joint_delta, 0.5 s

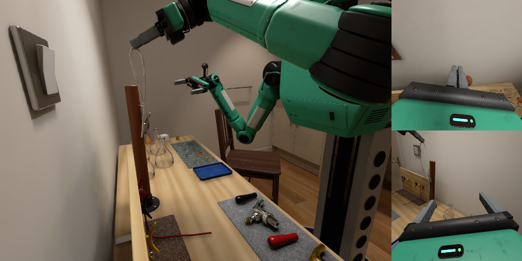R joints 2 30 46 132 -96 72 -42, 474 -433 364, 89 45 -7, 44 -82 36, 110. L joints 92 15 -65 96 37 -85 -121, 707 -38 502, 88 -21 -44, -23 -97 0, 3. Torso joints 609. Camera 751 507 420, -31 -91 -27, -94 34 -4

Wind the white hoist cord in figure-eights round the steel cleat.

R500500499501500500501500 L526336460352455512539499
